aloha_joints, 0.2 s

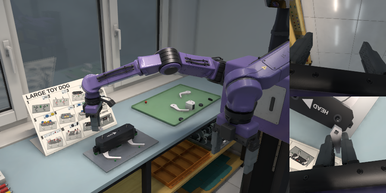R joints 112 3 -45 57 67 -83 26, 596 -477 856, -1 0 -100, 70 72 -1, 18. L joints 161 1 16 97 15 -77 39, 492 151 1017, 0 0 -100, 0 100 0, 94. Torso joints 658. Base. Camera 1026 476 1461, -54 -73 -41, -80 60 -1
[2.818, 0.017, 0.278, 1.698, 0.264, -1.341, 0.684, 1.00, 1.958, 0.045, -0.787, 0.999, 1.167, -1.443, 0.462, 0.19, 0.658, 0.000, 0.000, 0.000]

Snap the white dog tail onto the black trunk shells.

[2.820, 0.017, 0.278, 1.698, 0.266, -1.346, 0.686, 1.00, 1.800, 0.138, -0.737, 0.676, 1.165, -1.521, 0.538, 0.01, 0.657, 0.000, 0.000, 0.000]
